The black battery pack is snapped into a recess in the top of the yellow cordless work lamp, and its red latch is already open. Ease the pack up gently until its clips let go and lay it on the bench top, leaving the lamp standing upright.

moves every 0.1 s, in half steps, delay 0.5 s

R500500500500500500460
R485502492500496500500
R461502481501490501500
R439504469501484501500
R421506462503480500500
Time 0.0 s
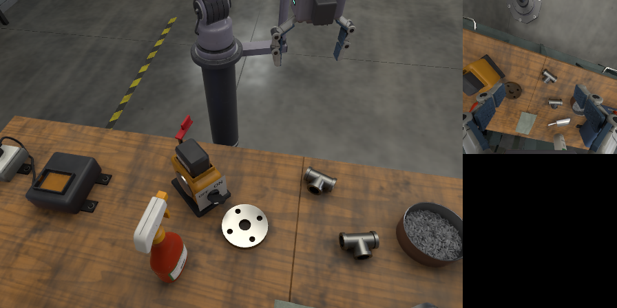C553 R535594379500600500600500509106

R413510457503478500500
R407512454501476501500
R405516453503474503500
R407520454503474503500
R408524455503476503500
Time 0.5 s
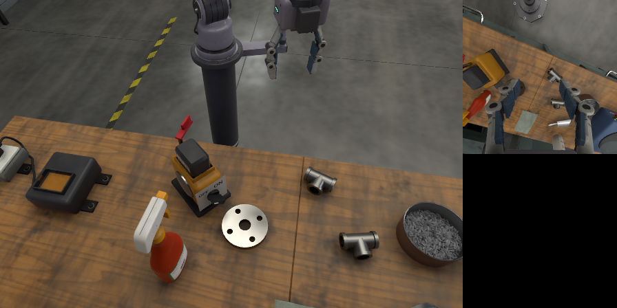C553 R525595374499600501598500518066

R408528455500476503500
R416536459500476503500
R424542464501478501500
R439546472503480503500
R454548480501482501500
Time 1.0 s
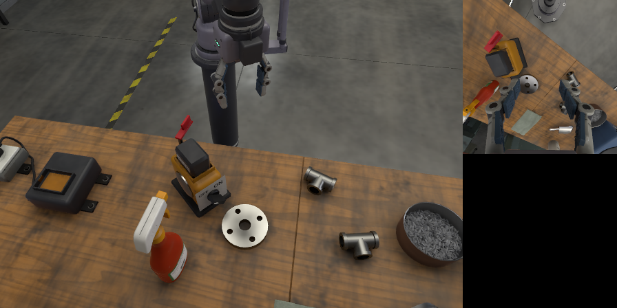C553 R500599361499600504592500540066

R470548489501488501500
R486544495
R494530497499498501500
R497512500
hold
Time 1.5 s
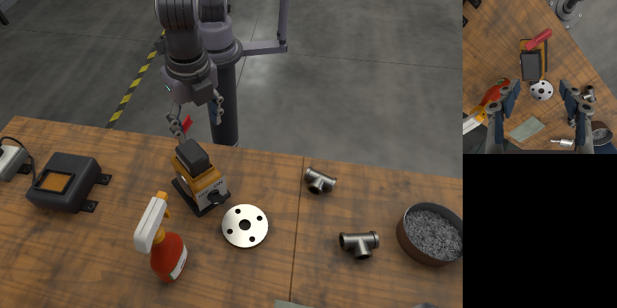C553 R480610351497600506581500558066

hold
R497516500
R496534502
R495544503
R497544503
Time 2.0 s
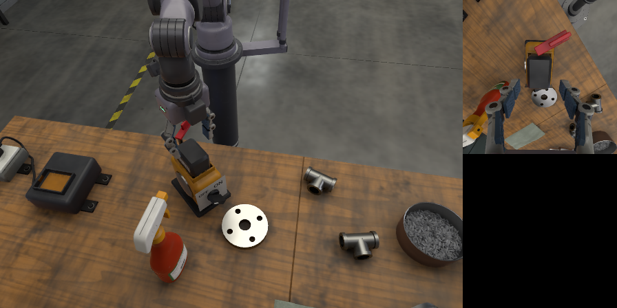C553 R477618350496600505579500561066

R499540501
R500534500
R500526500
R500520500
R500512500
hold
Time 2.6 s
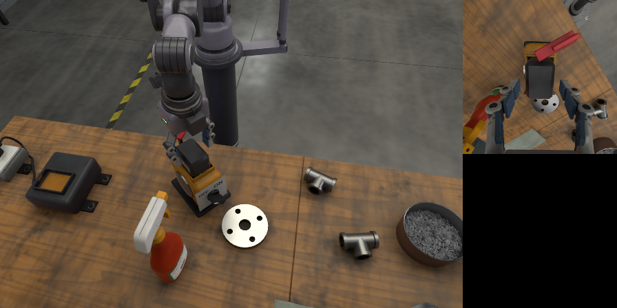C553 R476626350496600505579500561066

hold
hold
R500502500500500500481
R500504500
R500510500
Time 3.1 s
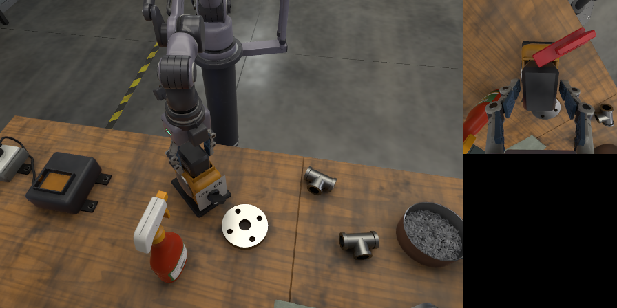C553 R476633350496600505579500561066

R500514500
hold
hold
R500512500501500501490
R500512500501500501490
R500512500500500500490
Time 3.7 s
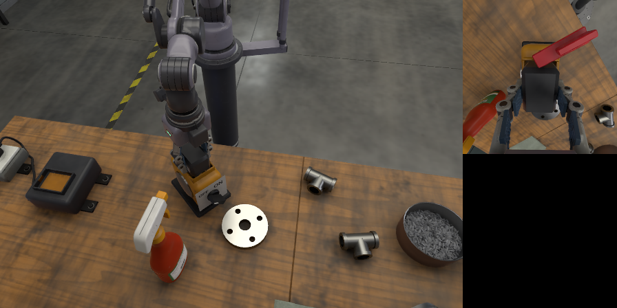C553 R476634350496600505579500561048

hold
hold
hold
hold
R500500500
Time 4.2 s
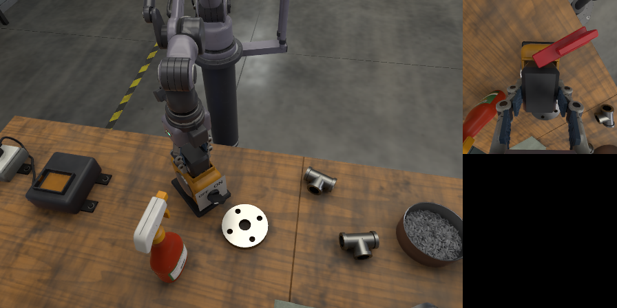C553 R476634350496600505579500561048

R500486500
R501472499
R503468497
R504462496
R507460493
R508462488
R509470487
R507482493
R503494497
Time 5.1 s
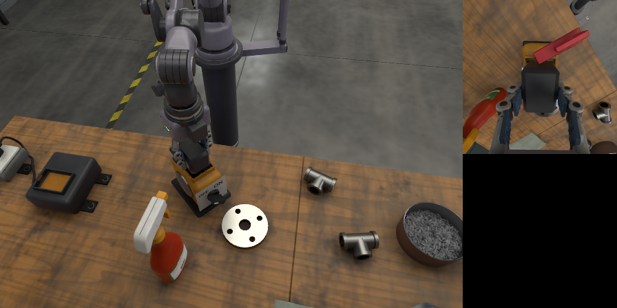C553 R476629350496600505579500561048

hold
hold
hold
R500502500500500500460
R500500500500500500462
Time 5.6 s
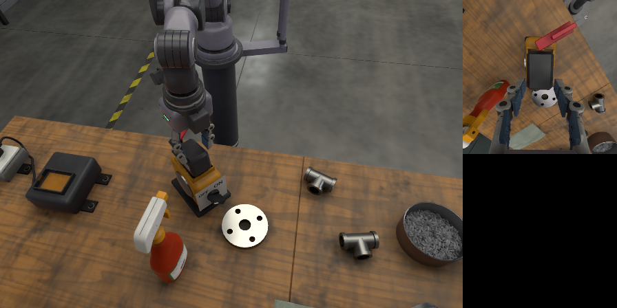C553 R478621348496600505579500561049

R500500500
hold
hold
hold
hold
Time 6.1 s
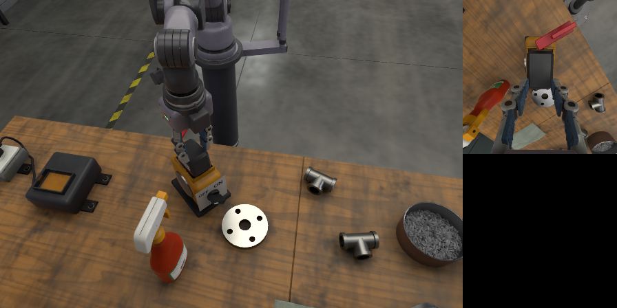C553 R478621348496600505579500561038

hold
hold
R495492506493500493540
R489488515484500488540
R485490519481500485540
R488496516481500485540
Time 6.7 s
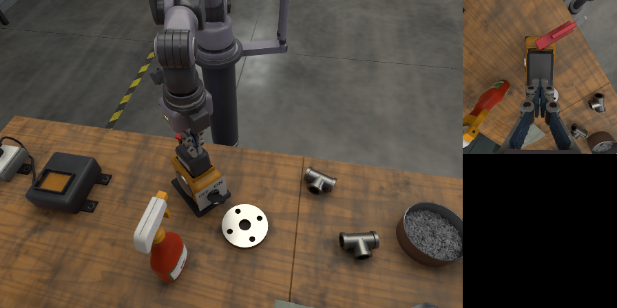C553 R478621348496600505579500561000

R492498509488500492526
hold
R500500500
R500500500500500500500
R500504500
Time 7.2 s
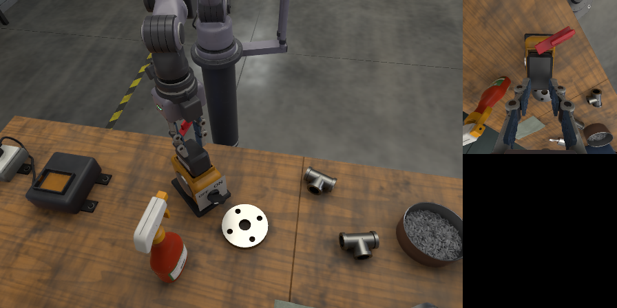C553 R476619350503600496579500561040

R501524499
R503544497
R504550496
R503546497
R503538497
R503530497
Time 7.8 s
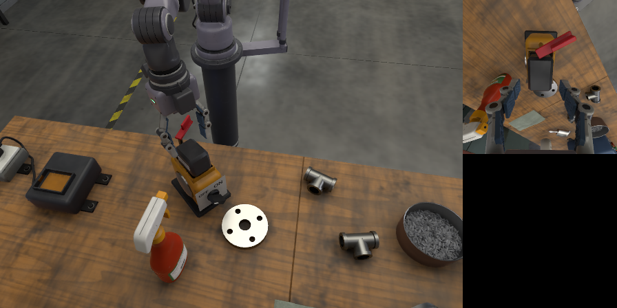C553 R475619351507599491579500561066

R501516499
hold
hold
R500500500500500500460
R500500500500500500460
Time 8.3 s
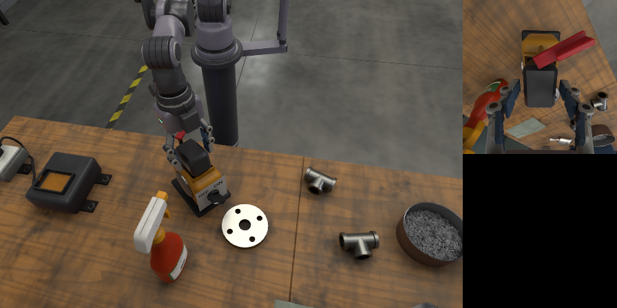C553 R476631350507599491579500561066

R500500500500500500460
R500500500500500500460
R500500500500500500490
R500500500500500500490
R500498500503500500490
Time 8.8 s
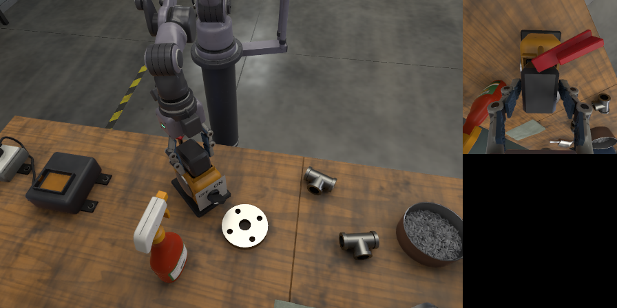C553 R476633350507599491579500561055

R501494499507500504500
R501488499513500509500
R501482499519500515500
R503476497521500516500
R505468494512500511500
R507460493504500504500
R508462488
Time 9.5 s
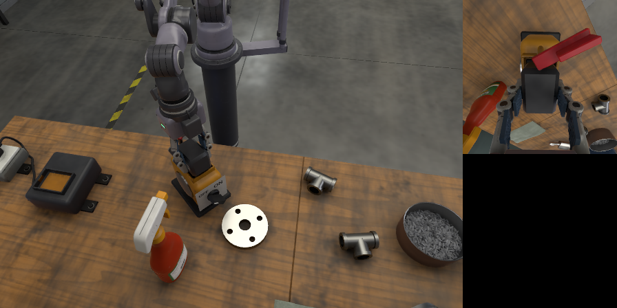C553 R476632350505600494579500561047

R509468487
R505480491
R503492497
hold
hold
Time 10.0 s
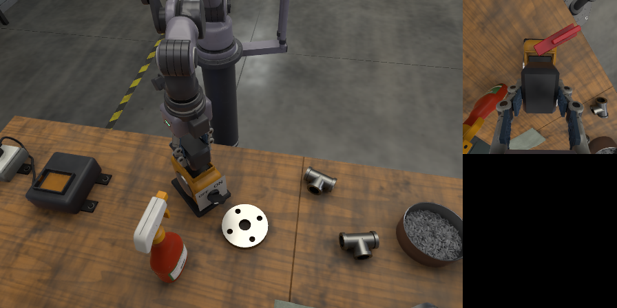C553 R478624349496600506579500561047

R520500505
R543500509
R566500513
R580502516
R594508518
R599518519
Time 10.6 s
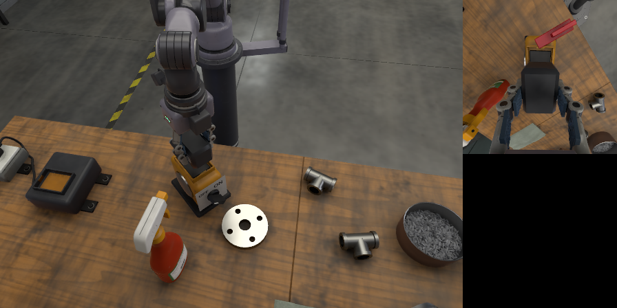C553 R479621347496600506579500561047

R594534518
R586550515
R569570513500500497500
R550584510
R530588505
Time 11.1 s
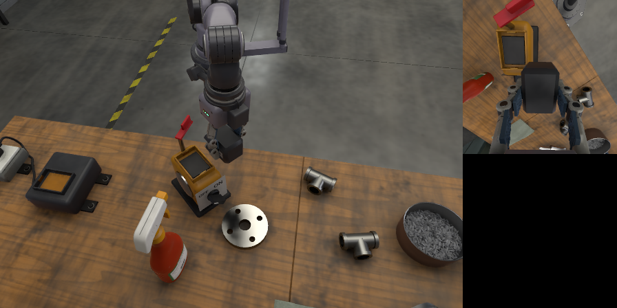C553 R497622351495600505579500561047

R516582503
R507574501
R503564500
R500552500
R500540500
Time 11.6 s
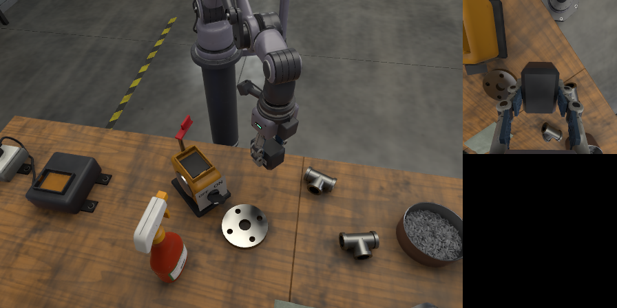C553 R518638355496600505579500561047

R500528500
R500518500
R499508501
hold
hold
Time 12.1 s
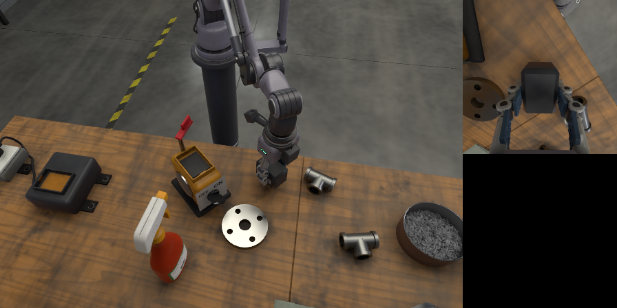C553 R520658356496600505579500561047

R500502500500500500531
R500500500
hold
R500494500
R500482500
R501468499
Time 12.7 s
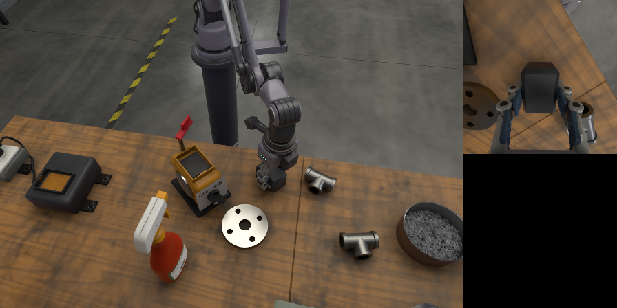C553 R520662356496600505579500562047

R501444499
R501424499
R503414497
R501414496
R501428499
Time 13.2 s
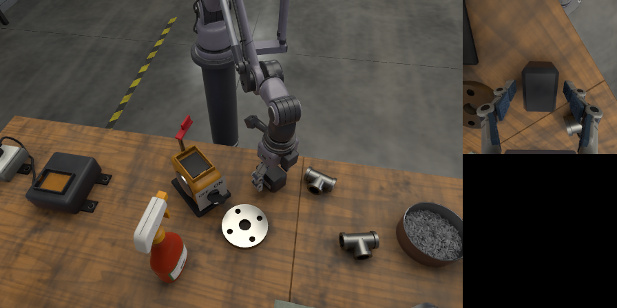C553 R520660356496600505579500561079

R500448500
R501474499
hold
R500500500
hold
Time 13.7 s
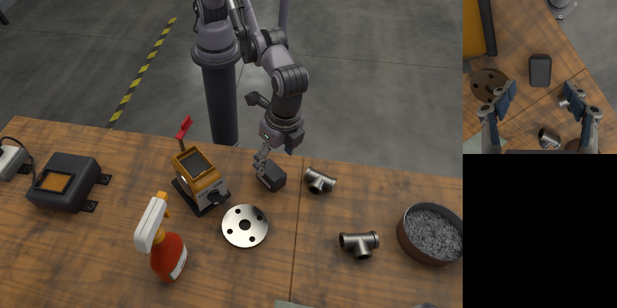C553 R520641355496600505579500561079

hold
hold
hold
hold
hold
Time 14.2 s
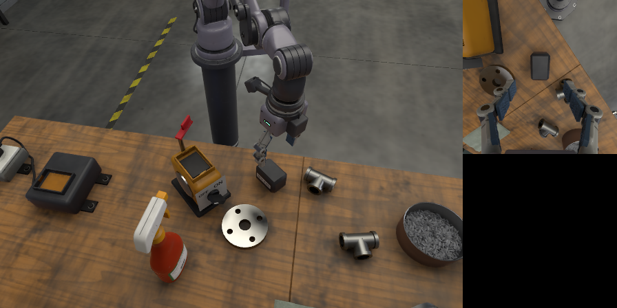C553 R521634355496600505579500561079

hold
hold
hold
hold
hold
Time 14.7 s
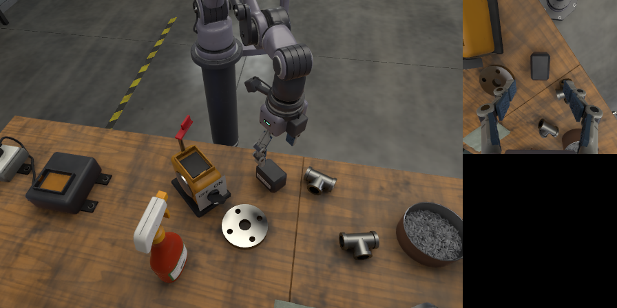C553 R521634355496600505579500561079

done
